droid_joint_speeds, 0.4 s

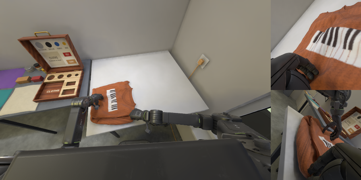R joints 29 43 -83 120 -164 35 -156, 308 1 801, 9 18 -98, 41 89 20, 0, tips 13 31 105, 21 43 106, 7 44 106, -8 34 48, -18 34 43. L joints -6 16 2 109 -155 66 167, 448 251 795, 1 0 -100, -97 26 -1, 48, tips 13 -10 104, 18 -70 105, 3 -70 105, -11 -64 102, -24 -65 92. Torso joints 772. Base. Head -3 56. Camera 122 -4 1430, 56 -3 -83, -5 -100 0

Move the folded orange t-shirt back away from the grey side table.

[0.00, 0.06, 0.00, 0.01, 0.01, -0.06, -0.01, 1.00, 0.000, 0.000, 0.000, 0.000, 0.000, 0.000, 0.000, 0.000, 0.000, -0.001, 0.003, -0.003, 0.000, 0.000, 0.000, 0.00, 0.00, 0.00, 0.00, 0.00, 0.00, 0.00, 0.43, 0.000, 0.000, 0.000, 0.000, 0.000, 0.000, 0.000, 0.000, 0.000, 0.000, 0.000, 0.000, 0.000, 0.000, 0.000, 0.000, 0.000, 0.000, 0.000, 0.00, 0.00]
